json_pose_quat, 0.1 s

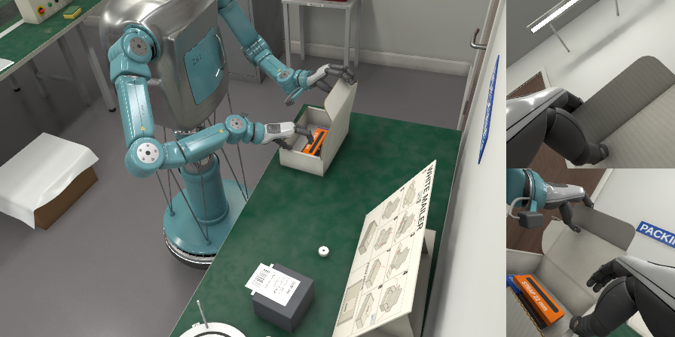R 488 -101 905, 38 39 -84, 83 25 50, 56, tips 16 13 124, 21 84 126, 4 84 125. L 598 49 1032, 95 -15 -28, -28 2 -96, 39, tips 14 -19 124, 21 -75 125, 4 -72 125. Base. Camera 907 -1127 1880, -36 62 -69, 91 41 -10
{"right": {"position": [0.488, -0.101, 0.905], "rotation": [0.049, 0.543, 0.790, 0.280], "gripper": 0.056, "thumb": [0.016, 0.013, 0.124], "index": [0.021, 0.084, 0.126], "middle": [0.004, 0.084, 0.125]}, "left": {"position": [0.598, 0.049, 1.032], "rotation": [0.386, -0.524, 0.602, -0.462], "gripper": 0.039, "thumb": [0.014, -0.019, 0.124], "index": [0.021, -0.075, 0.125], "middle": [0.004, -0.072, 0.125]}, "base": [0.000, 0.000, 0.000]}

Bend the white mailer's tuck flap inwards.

{"right": {"position": [0.491, -0.101, 0.896], "rotation": [0.052, 0.545, 0.788, 0.281], "gripper": 0.065, "thumb": [0.013, 0.004, 0.124]}, "left": {"position": [0.601, 0.050, 1.025], "rotation": [0.415, -0.501, 0.574, -0.497], "gripper": 0.032, "thumb": [0.016, -0.023, 0.124], "index": [0.021, -0.071, 0.125], "middle": [0.004, -0.071, 0.125]}}
